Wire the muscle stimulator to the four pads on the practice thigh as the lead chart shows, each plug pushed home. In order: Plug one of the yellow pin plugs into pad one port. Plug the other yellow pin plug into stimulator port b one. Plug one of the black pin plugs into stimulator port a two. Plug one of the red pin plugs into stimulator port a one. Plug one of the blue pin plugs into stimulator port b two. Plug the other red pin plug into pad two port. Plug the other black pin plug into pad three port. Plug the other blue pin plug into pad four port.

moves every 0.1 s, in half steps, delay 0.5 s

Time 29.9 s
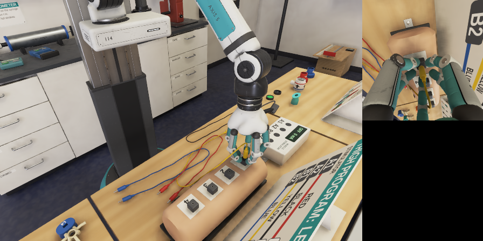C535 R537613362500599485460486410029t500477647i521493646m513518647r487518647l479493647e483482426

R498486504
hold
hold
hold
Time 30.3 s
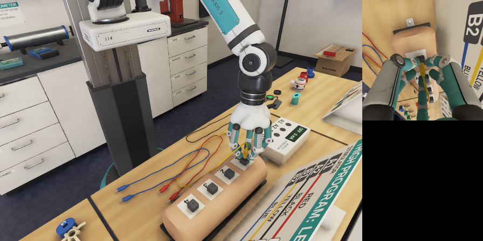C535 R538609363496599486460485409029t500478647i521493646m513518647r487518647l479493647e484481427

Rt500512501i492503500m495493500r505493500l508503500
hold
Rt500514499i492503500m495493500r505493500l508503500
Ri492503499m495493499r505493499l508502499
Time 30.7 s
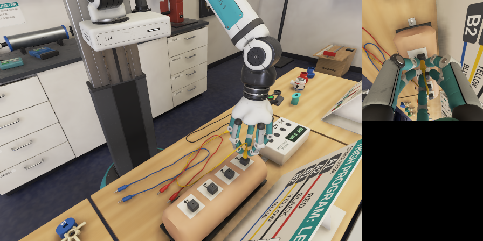C535 R538606363494599486461485409029t500478647i521493646m513518647r487518647l479493647e484480428

Rt500505498i491503498m495492498r506493498l509503498
hold
Ri494501498m495491497r506493496
Rm494491496r508489494
Rm494490495r508489493
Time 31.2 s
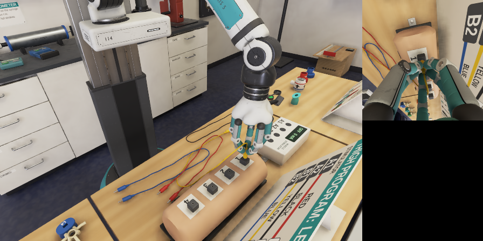C535 R538607363494599486461485409010t500490647i514496647m508512647r491512647l486496647e484480428

Rm492488492r509488492
Rm490486489r510486489
Rm490487490
hold
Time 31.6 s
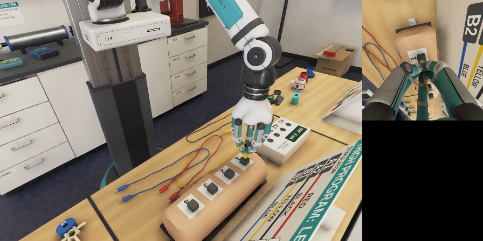C535 R538606363495599486461485409004t500491647i511496648m506508648r494508647l489496648e484480428

R497502501
R497506501
R497510503
R497514503
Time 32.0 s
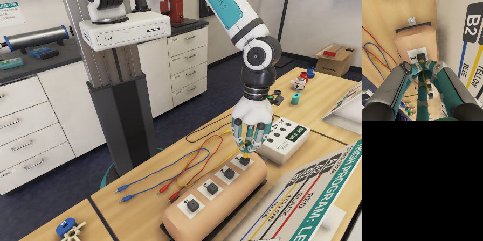C535 R538606363495599486461485409002t500489648i511496648m506506647r495506647l489495648e484480428

R497518501t500506497m498499498r501499499
R497520503t500510495m497498497r502498498
R496524505t500513492m496498496r503496496
R496524505t500515491m494494494r504493495l507503497
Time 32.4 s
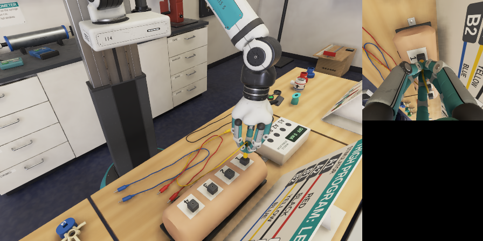C535 R538607363495599486461485409001t500489648i511495648m505506647r495506646l490495648e484481428

R492524503t500515490m492490492r505489493l511503494
R490524502t500515491m492488493r505486494l514502493
R490524498
R493522497
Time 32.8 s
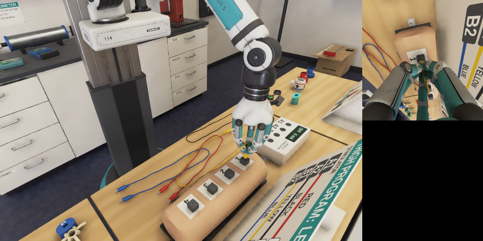C535 R538607363495599486461485409003t500493646i511498648m506509647r495509646l490498647e484482428

R496514500t500501500m497492498r502492497l505500498
R497514503t500502499m496489496
R497510503t500503498m496488495
R497504503t500505496m494485491
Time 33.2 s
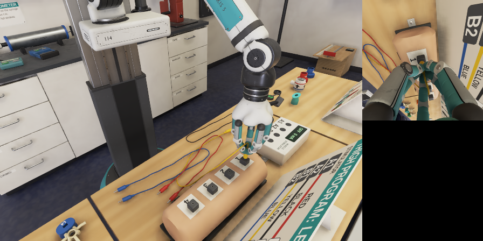C535 R538608363495599486461485409003t500493646i511498648m505509647r495509647l490498648e484482427

R497500503t500508495m493484489
R496496505t500509495
hold
hold
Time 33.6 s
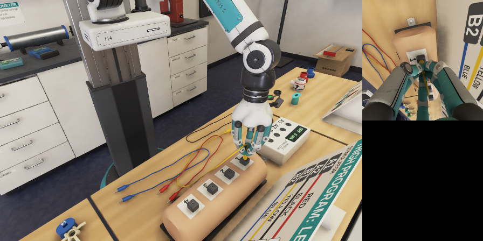C535 R538608363495599486461485409003t500491647i511497648m505508648r494508648l489497648e484482427

hold
Rt500489499i508498501m505507501r495507501l492498501
hold
Rt500488499i508498501l492498501
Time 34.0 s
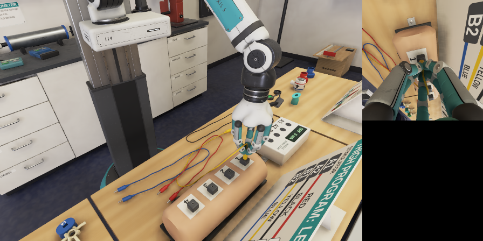C535 R538608363494599486461485409002t500491647i511496648m505507647r494508648l489496649e484481427

Rt500487499i508498500m505507500r495507500l492497500
Rt500483501i508497500m505507500r495507500l492497500
Ri507498500m505507500r495507500l492497500
Ri503499498m505507499r495507499l495498498
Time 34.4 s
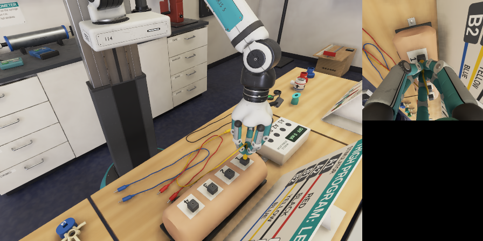C535 R538608364494599486461485409016t500482646i517494648m509511648r491512648l483495649e484481428

Rm505507499r496506499l499500498
Rt500499500
hold
hold
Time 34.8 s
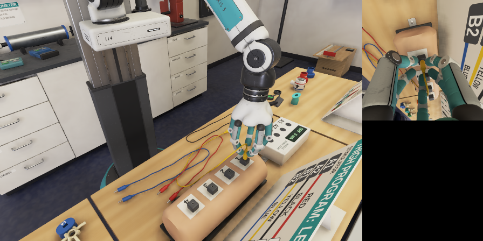C535 R538608364494599486461485409037t500467646i524492648m513518648r486519648l476492649e484481428

hold
R499474502
R499448506
R498428514500502496500
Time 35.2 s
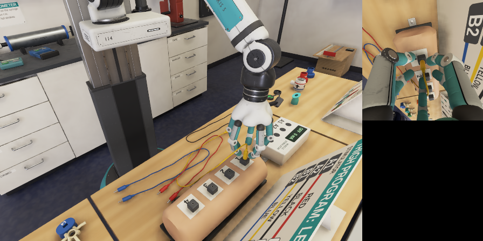C535 R538608364494599486461485409048t500464647i525492646m518524647r483524647l475492647e484481428

R496424524499502493500
R495440535497504488500
R491470544495506482500
R488500552496508480500
R489524559496512479500
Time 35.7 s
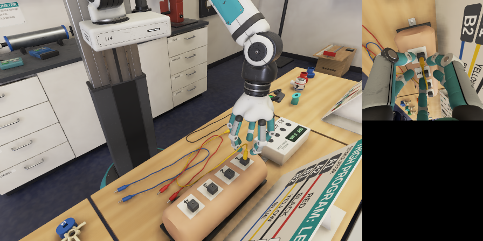C535 R538598365496599486460486409049t500464647i525492646m518525647r482525647l475492647e482474430

R487542573500520480500
R484552589507526484500
R485556596513530490500
R485558596517532497500
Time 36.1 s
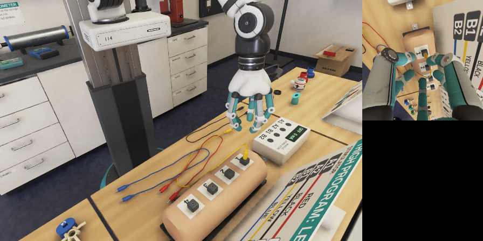C535 R537591374507598483455488412049t500464647i525492646m518525647r482525647l475492647e477461437

R485560596517532501500
R485558596517532506500
R485558596518528508500
R487556593517522510500
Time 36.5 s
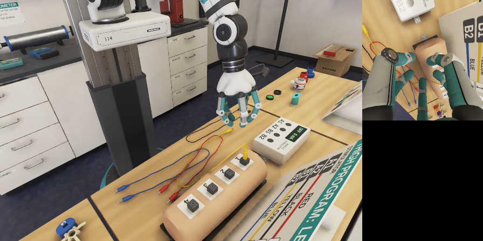C535 R536600390515597483440496420049t500464647i525492646m518525647r482525647l475492647e479459441

R487558578513514510500
R490556557509510509500
R494550532506506507500
R497540516
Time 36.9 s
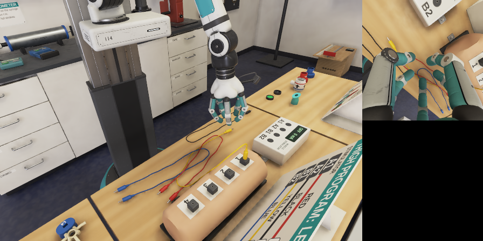C535 R533616414509599494421503439049t500464647i525492646m518525647r482525647l475492647e486464445

R498522505
R497506501
hold
hold
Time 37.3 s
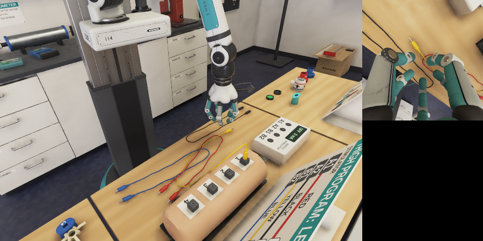C535 R531628428502600501416502446049t500464647i525492646m518525647r482525647l475492647e494472447

hold
hold
R498496499
hold
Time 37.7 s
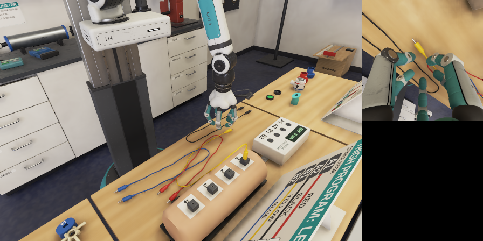C535 R531632428501600501416502446049t500464647i525492646m518525647r482525647l475492647e495475447

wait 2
R512510503
R524522504499502502500
R524530504498502504500
R519530502498502504500
R508526501
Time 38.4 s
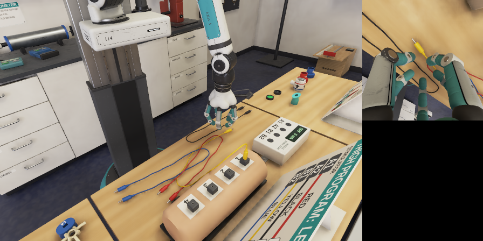C535 R531632428501600501416502446049t500464647i525492646m518525647r482525647l475492647e495475447

R498522499
R496516498
R496512500
R496508500502500496500
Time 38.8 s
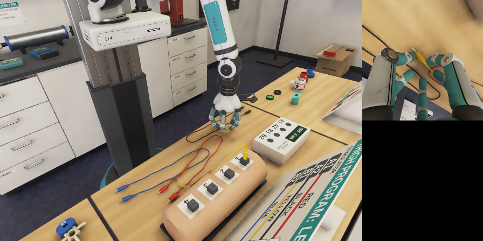C535 R537638429499600500415499448049t500464647i525492646m518525647r482525647l475492647e499482448

R496506498502500495500
R496504500502500496500t500499500
hold
hold
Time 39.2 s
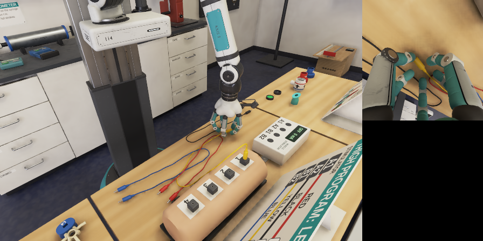C535 R536642429499600500415499448049t500463647i525492646m518525647r482525647l475492647e500486447

hold
Rt500501500
Rt500502500r499501499
Rt500503501i496501501m497496501r502496501l505501501
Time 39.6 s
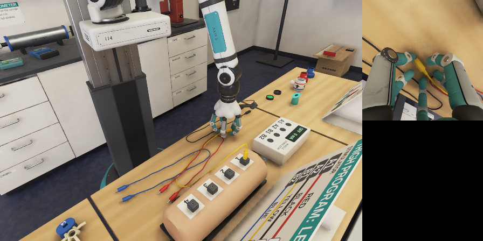C535 R537643428502600501415503448049t500463646i525492646m518525647r482525647l475492647e500486446

Rt500503501
Rt500503501
Rt500501500i496502500m497497501l505501500
Rt500499499i496502500m496497500l504501500
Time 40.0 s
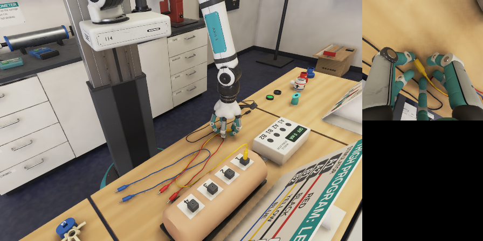C535 R536643428502600501415502448049t500463646i525492646m518525647r483524647l475492647e500486446

Rt500497498i496502500m496497500l504502500
Rt500495498i495501500m496496500l504502500
Ri495501500m496495499r501499500l504502500
Rt500499500i495501499m497494498l504502500
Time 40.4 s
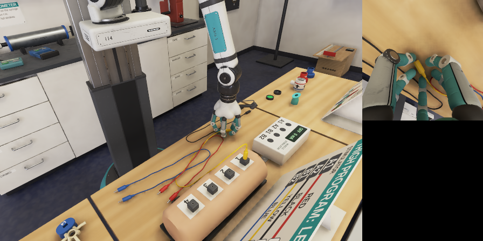C535 R536643429502600501415502448042t500466648i521493647m515521648r484521648l479493648e500486446

Rt500501501i494502498m498494497l505502499
Ri493502498m501499499r501499500l505502499
Rt500502501i493502498m502502500
Rt500503501i493502497m502504501
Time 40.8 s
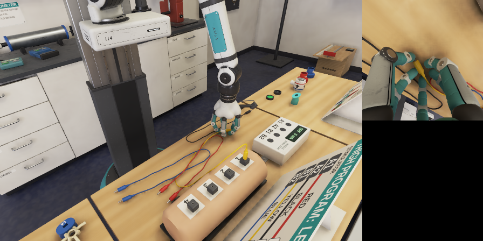C535 R536643429501600501415502448040t500461645i515495648m511516647r485520648l484495648e500486446

R496500498t500504501i492502496r500499500l504501499
R496494498t500505500r500499500
R496486500t500504499i494501497l505501498
R497470501t500501499i495501498l506501497
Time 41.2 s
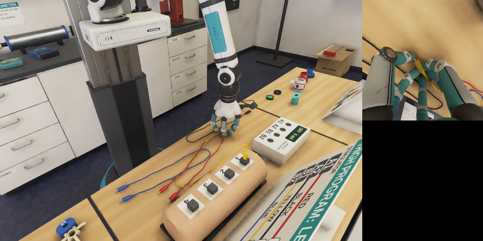C535 R536643429501600502415502448037t500462646i511496647m511514646r486519648l486496648e500486446

R497458501t500497500i496500498l507502497
R497454501
R497460501
R498476499
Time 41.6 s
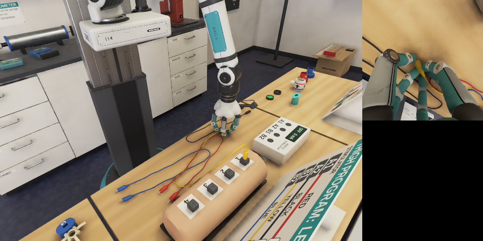C535 R536641428501600501415502448035t500468647i509498646m512516646r486518648l485496649e499485446

hold
R497498501
hold
hold
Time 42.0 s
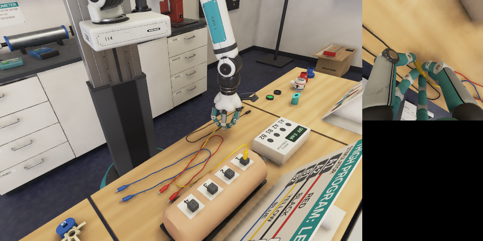C535 R536632428502600501415502448036t500464647i510497647m512516647r486518648l485498649e497477448

hold
Rt500505502m497496500r503497500
Rt500508501l506501498
Rt500508501r503497500
Rt500508500m497496500r503496500l506501498
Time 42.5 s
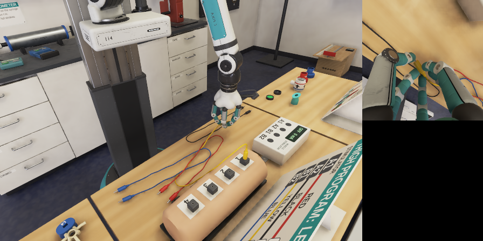C535 R536632428502600501415502448037t500464647i510497647m512516647r486518648l485498649e496477448

Rt500509500m497496500r503496500
hold
Rt500509500m497496500r503496500l505500499
hold
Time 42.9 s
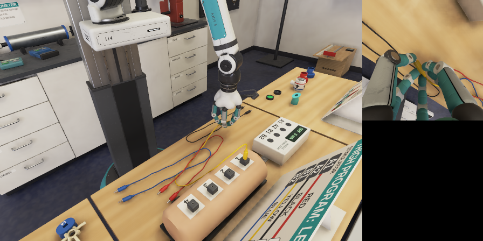C535 R536632428502600501415502448028t500470648i510498647m509513647r488516648l485498649e496477448

Rt500511498m496494498r504495499
Rt500513496m495492496r505494497l506501498
Ri496502498r505494497l506502498
Rt500504499i496503498l507503498
